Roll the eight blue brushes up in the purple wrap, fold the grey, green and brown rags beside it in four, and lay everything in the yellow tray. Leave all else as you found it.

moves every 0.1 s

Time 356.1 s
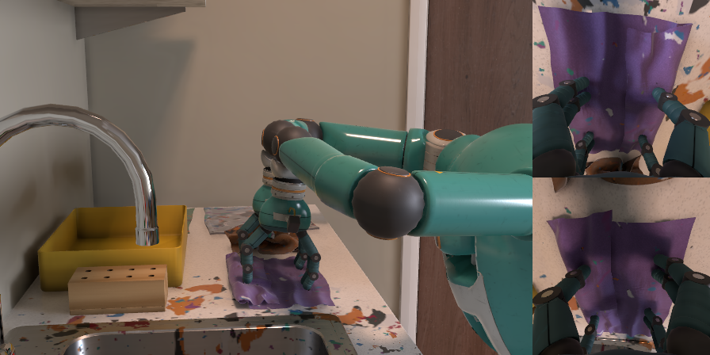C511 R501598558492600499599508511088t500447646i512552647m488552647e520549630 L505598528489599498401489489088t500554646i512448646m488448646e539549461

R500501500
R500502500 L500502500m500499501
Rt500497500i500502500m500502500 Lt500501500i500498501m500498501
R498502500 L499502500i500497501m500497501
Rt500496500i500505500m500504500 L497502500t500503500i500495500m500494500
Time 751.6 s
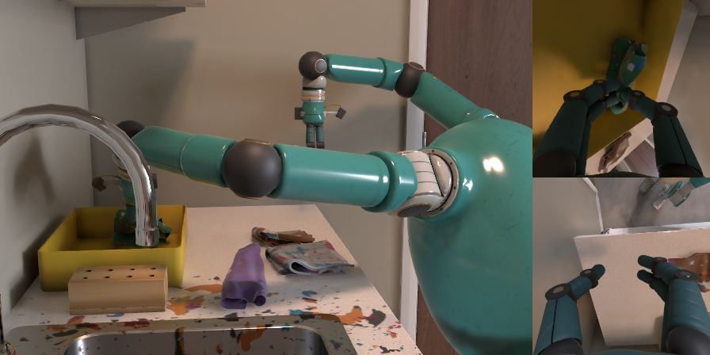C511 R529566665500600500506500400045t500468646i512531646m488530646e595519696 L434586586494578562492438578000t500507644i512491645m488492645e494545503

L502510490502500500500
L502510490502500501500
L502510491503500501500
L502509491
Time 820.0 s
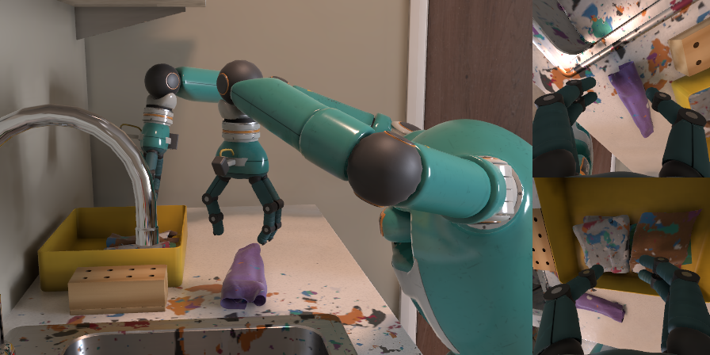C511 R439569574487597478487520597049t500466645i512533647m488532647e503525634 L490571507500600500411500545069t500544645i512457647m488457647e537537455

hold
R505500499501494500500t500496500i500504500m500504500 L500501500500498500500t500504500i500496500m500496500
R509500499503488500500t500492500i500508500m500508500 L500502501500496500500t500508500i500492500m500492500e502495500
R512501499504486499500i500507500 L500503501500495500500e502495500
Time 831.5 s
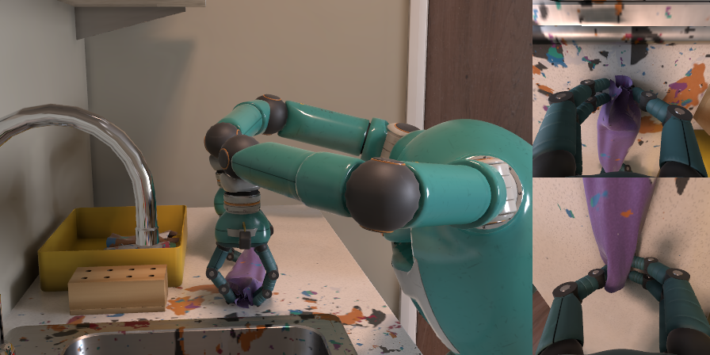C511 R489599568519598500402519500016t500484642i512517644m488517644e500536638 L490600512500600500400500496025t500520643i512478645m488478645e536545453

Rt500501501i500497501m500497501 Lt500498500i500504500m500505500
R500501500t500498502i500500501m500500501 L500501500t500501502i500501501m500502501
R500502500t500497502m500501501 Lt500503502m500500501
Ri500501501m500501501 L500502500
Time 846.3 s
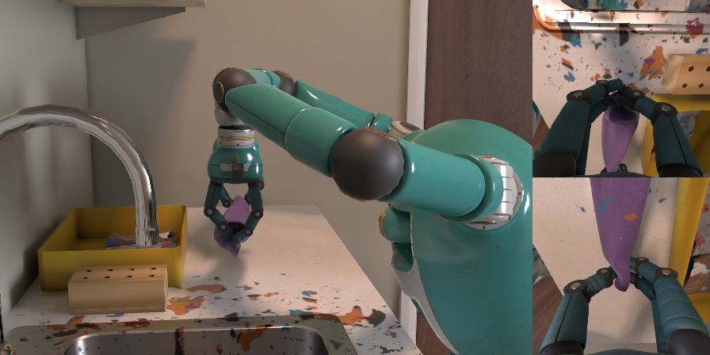C511 R485573571503600500400503499000t500491644i512508645m488508645e505522642 L486574516497600500400497495000t500507644i512494645m488492646e532536460

R493490505500500502500 L494489505500500502500
R493490505500500502500 L494490506500500502500
R493490505500499502500 L494490505500499501500
R494490505500499502500 L494491505500499501500
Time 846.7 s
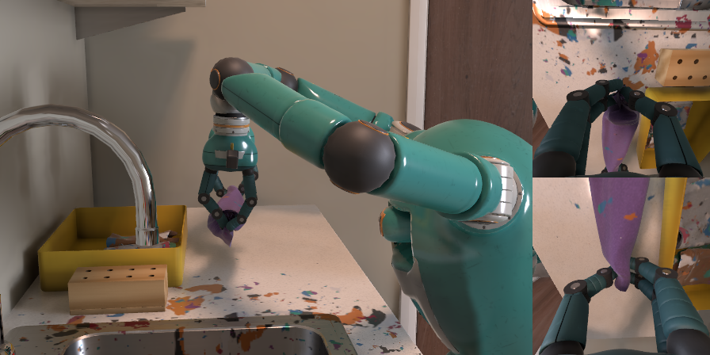C511 R482568574500600500400500498000t500492644i512508645m488508645e506520643 L483569518495600500400495495000t500507644i512494645m488492646e530534463

R494492504500500502500 L495492505e499491505
R495493504500500502500 L495492504500500501500e500489505
R496494503500500502500 L496493503500500501500e500492504
R496495503 L497496502e500492504
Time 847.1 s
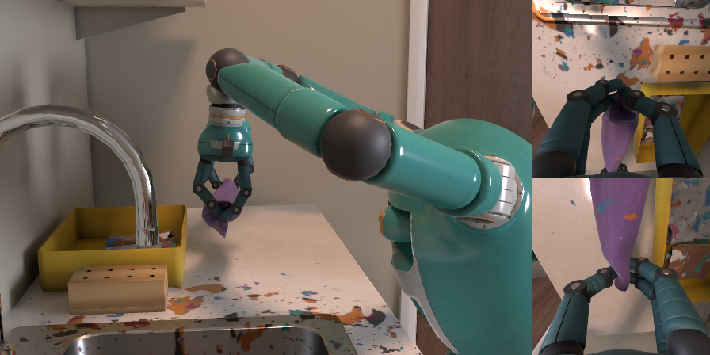C511 R479565575497600500400497498000t500492644i512508645m488508645e507519644 L481566520494600500400494494000t500507644i512494645m488492646e529530465

L498497501
hold
hold
hold
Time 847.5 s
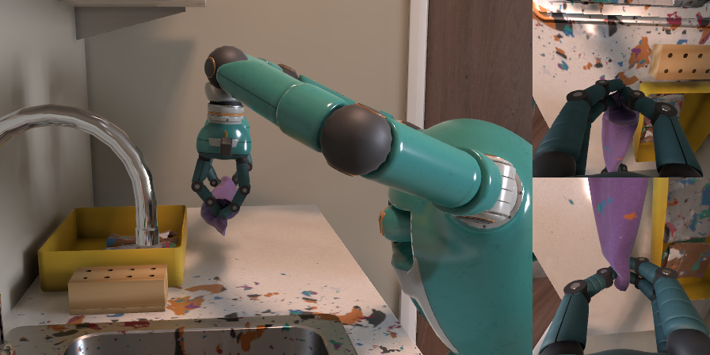C511 R479564576497600500400497498000t500492644i512508645m488508645e507519644 L481565520494600500400494494000t500507644i512494645m488492646e529529466

hold
hold
hold
hold
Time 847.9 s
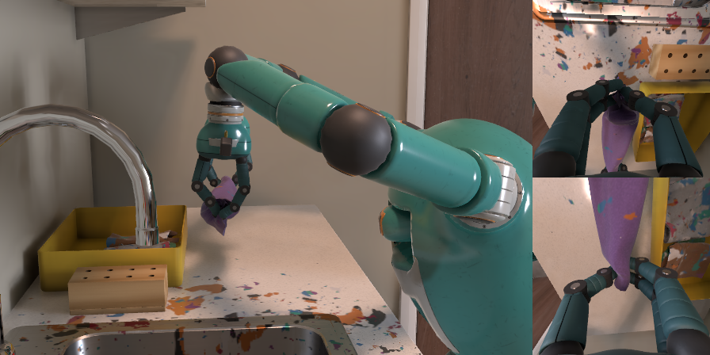C511 R479564576497600500400497498000t500492644i512508645m488508645e507519644 L481565520494600500400494494000t500507644i512494645m488492646e529529465

hold
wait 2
R496499502500499501500 L497500503500500501500
R492499505500499502500 L493499505
R489499507499500502500 L490499507500499502500
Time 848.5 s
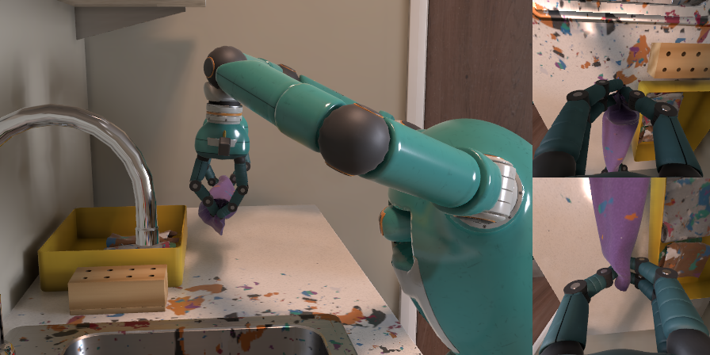C511 R477564577496600500400496497000t500492644i512508645m488508645e507519645 L479565521493600500400493494000t500507644i512494645m488492646e528529467

R487499508499500502500 L488499509
R485498509500499503500 L487498510499499502500
R484498510500499503500 L486498510499499503500
R483499511500500503500 L485498511500499503500
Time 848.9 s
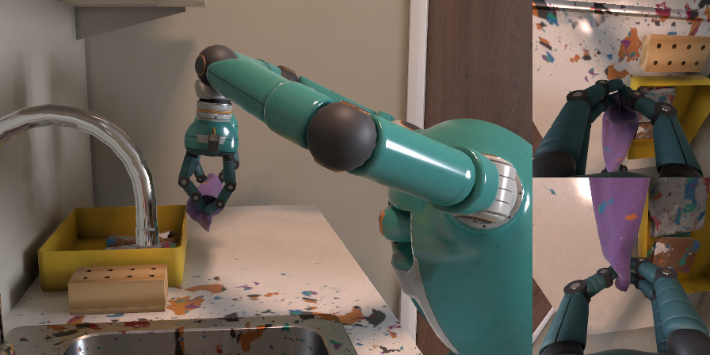C511 R471563581492600499400492496000t500492644i512508645m488508645e507520647 L473564525490599499401490493000t500507644i512494645m488492646e525528472

R482498511500500504500 L483498511500500503500
R481498511500499504500 L483499511500500503500
R481498511500499504500 L483499511500499503500m500511496
R481499511500499504500e501499503 L483498511500499503500
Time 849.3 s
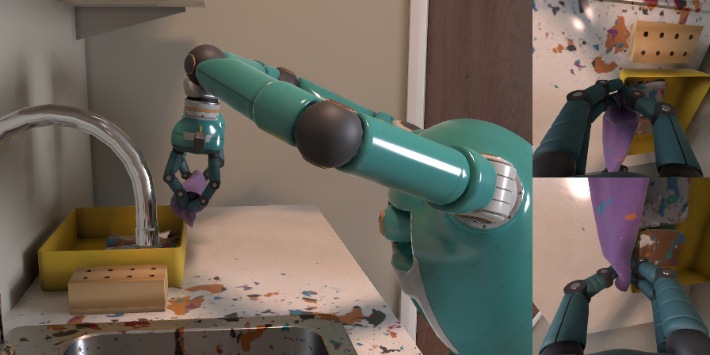C511 R462563586487599499401487496000t500492644i512508645m488508645e507521649 L466564530486599498401486492000t500507644i512494645m488492646e521528478

R481499511500499504500 L483498511500499503500
R482498510499499503500 L483499510500499503500t500489495i500508497
R483499508499499503500 L484499509500499503500
R483501507500500504500 L484500507500500503500t500488494
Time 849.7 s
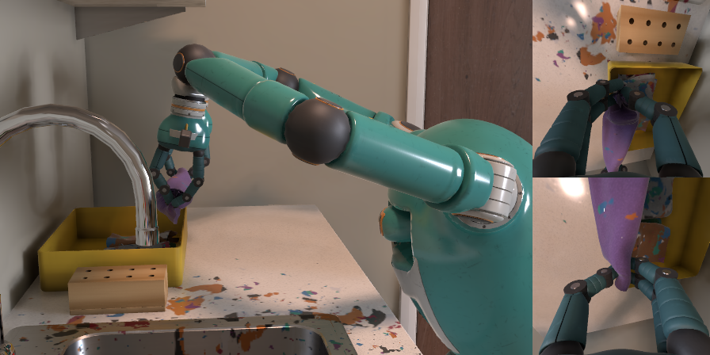C511 R454562590482598498402482494000t500492644i512508645m488508645e507521650 L458563535482598498402482490000t500507644i512495645m488492646e518528484

R483502506500500504500 L485502506500500503500i500508496
R484502505500499503500 L484503506500499503500
R483503505500499503500 L484503506500499504500
R483503505500499503500 L484503506499500504500
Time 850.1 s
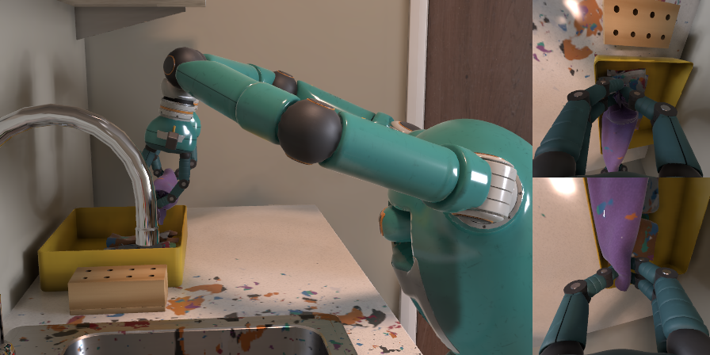C511 R447563592477597497403477494000t500492644i512508645m488508645e506523649 L451564537477597498403477490000t500507644i512495645m488492646e515529489

R483504506500500504500 L484504505499500503500
R483504505500500504500 L484504505500499503500
R483504505500499503500 L485504505500499504500
R484504503500499503500e499502497 L485504504500499504500
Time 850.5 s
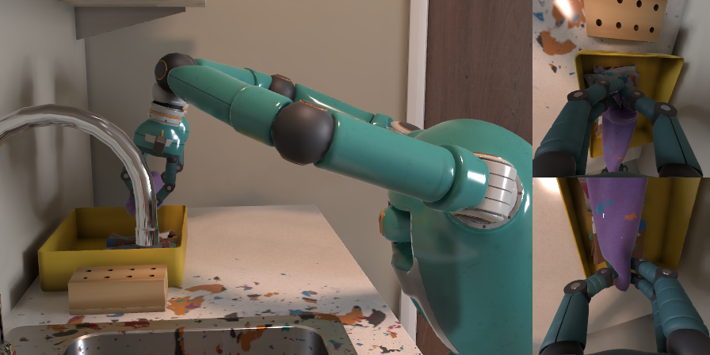C511 R439565595473596497404472493000t500492644i512508645m488508645e505525648 L444566539472596497405472489000t500507644i512495645m488492646e513530494

R484505503499500504500e498501497 L485505504500500503500
R485504503499500503500 L486505503500500503500
R485505503500499503500 L487505502500499503500
R487506501500499503500 L488506501500499503500
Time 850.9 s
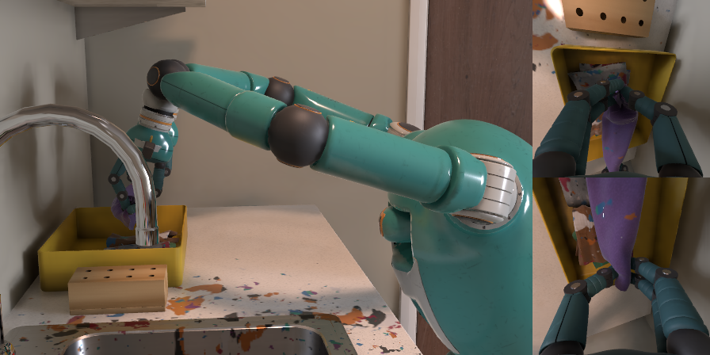C511 R432567596468595496406468492000t500492644i512508645m488508645e504526647 L437568541468595497406468489000t500507644i512495645m488492646e512531497

R489508500500500502500 L489508500
R489510499500500502500 L489509500500500502500
R488511499500500502500 L489511500500500502500
R489512500500500502500 L489512500500500502500
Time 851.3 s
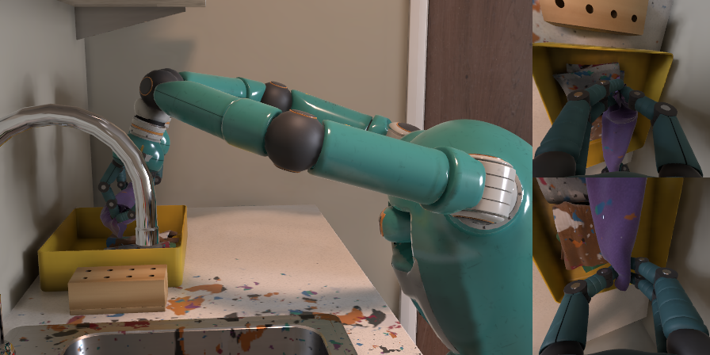C511 R427571596465594496407465492000t500492644i512508645m488508645e503529645 L432572541466594496407466488000t500507644i512495645m488492646e510534499

R489512500500500502500 L489512499500500502500
R490512499 L490511500500500502500
R491511499500499502500 L491511500500500502500
R491510500 L492510500500500502500
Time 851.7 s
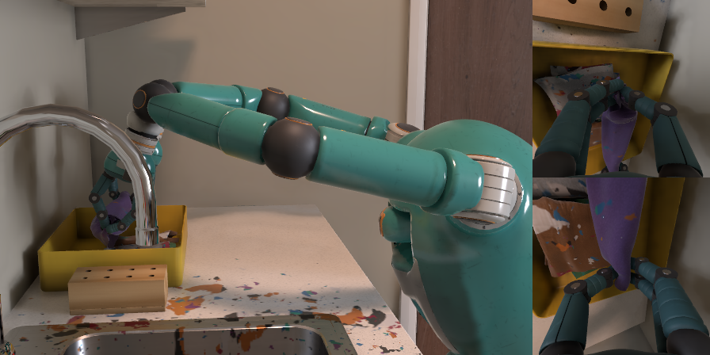C511 R422576596463593496408463491000t500492644i512508645m488508645e502533643 L428577541463593496408463488000t500507644i512495645m488492646e509537501

R492509500499500501500 L492509499
R493508499499500501500 L493508499500500501500
R495506499500500501500 L495507500
R497503500 L497503500500500501500
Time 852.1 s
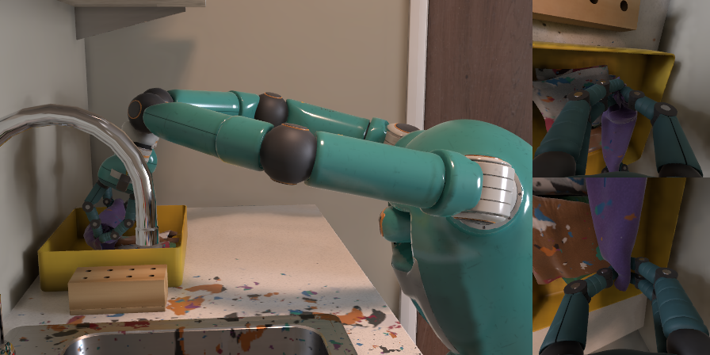C511 R419580595462592496408462492000t500492644i512508645m488508645e501535642 L425581540462592496408462488000t500507644i512495645m488492646e509539502

hold
hold
hold
hold
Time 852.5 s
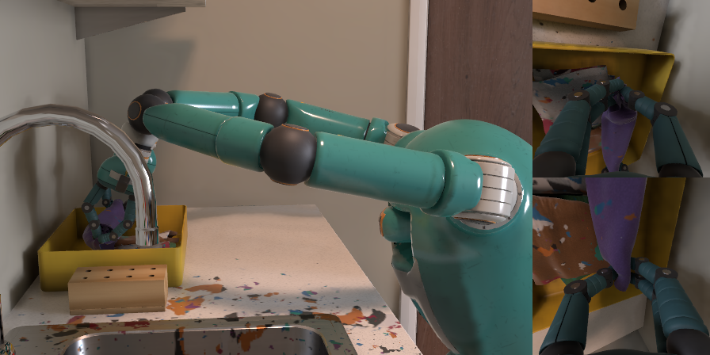C511 R419580596462592496408461492000t500492644i512508645m488508645e501535641 L424581540461592496409461488000t500507644i512495645m488492646e509539502

hold
hold
hold
R500500500
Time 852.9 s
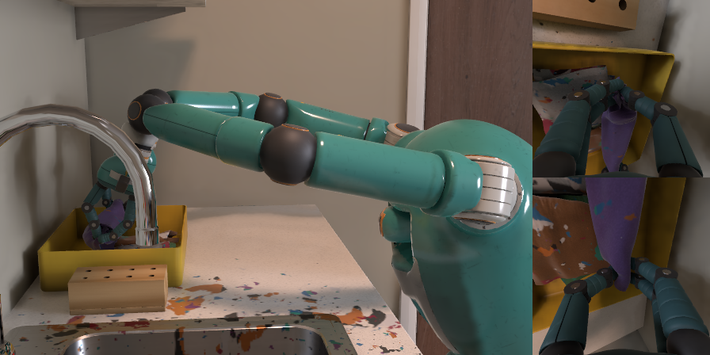C511 R419580596462592496408461492000t500492644i512508645m488508645e501535641 L424581540461592496409461488000t500507644i512495645m488492646e509539502

hold
hold
hold
hold
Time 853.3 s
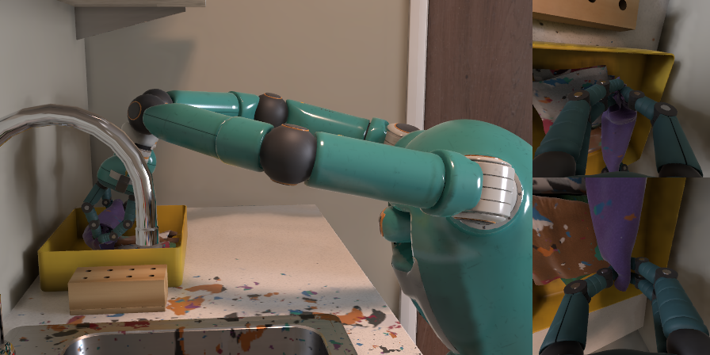C511 R419580596462592496408461492000t500492644i512508645m488508645e501535641 L424581540461592496409461488000t500507644i512495645m488492646e509539502

R498501500 L498502500
R496503499 L496503500
R495504499500500501500 L495504499
R493505499 L494505499
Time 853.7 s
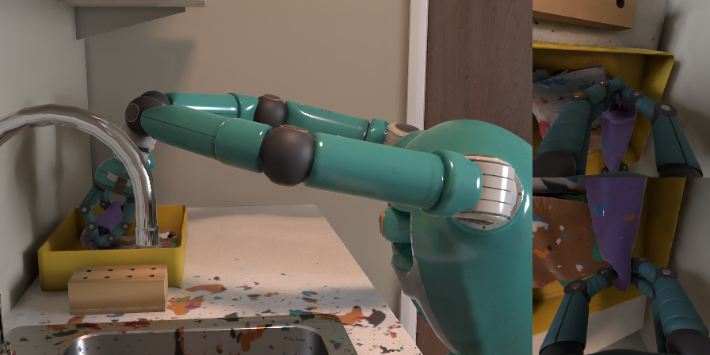C511 R417581595461592496408461492000t500492644i512508645m488508645e500536640 L423582540461592496409461488000t500507644i512495645m488492646e508540504

R492505499 L493505499
R492505499 L492506499499499501500
R492506499500500501500 L491506499
R492506500 L491506499500500501500
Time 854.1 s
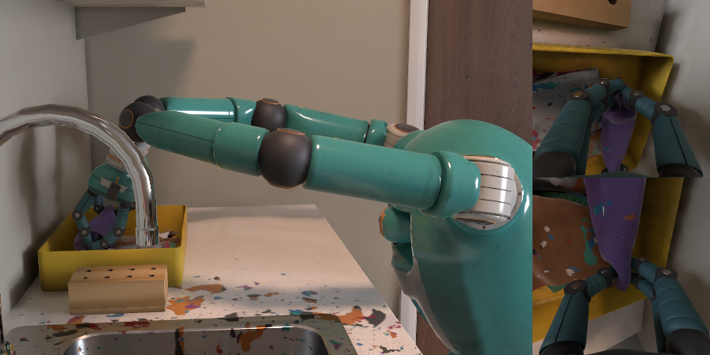C511 R414584595461592496409460492000t500492644i512508645m488508645e499539636 L419585540461592495409460488000t500507644i512495645m488492646e507541507

R492506499500500501500 L492506500
R492506499 L493506499500500501500
R493506499 L494506499
R494506499500500501500 L494506500
